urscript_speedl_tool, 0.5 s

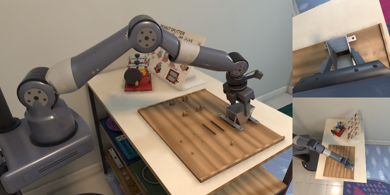R 366 508 746, 31 94 16, 46 0 -89, 59. Base. Camera 1423, -2 51 86, 100 3 0

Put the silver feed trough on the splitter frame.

speedl(in_tool([-0.009, -0.129, -0.119, -0.02, -0.08, 0.10]), a=5)
rq_move(140)
set_base([0.000, 0.000, 0.000])
